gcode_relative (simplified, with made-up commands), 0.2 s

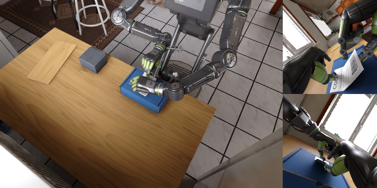R 501 -5 121, 71 9 -69, 70 -9 71, 7, tips 16 30 124, 15 61 126, 7 44 66, -10 41 58, -22 41 53. L 586 -32 104, 8 -57 -81, -12 81 -58, 25, tips 15 -20 124, 15 -78 125, 6 -44 75, -10 -41 66, -22 -39 60. Base. Camera 1035 263 918, -45 -26 -85, -51 86 0

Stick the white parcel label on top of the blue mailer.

T1 G91 G1 X0.0 Y0.0 Z0.0 A0.0 B0.0 C0.0 S15.1
T1 M100 (thumb) 0.1 -2.0 -0.1
T1 M100 (index) 1.2 -6.5 -0.5
T1 M100 (middle) 0.0 0.0 4.2
T1 M100 (ring) -1.0 0.6 3.5
T1 M100 (little) 0.1 -1.3 0.7
T2 G91 G1 X0.0 Y0.0 Z0.0 A0.0 B0.0 C0.0 S45.3
T2 M100 (thumb) 0.0 1.4 0.0
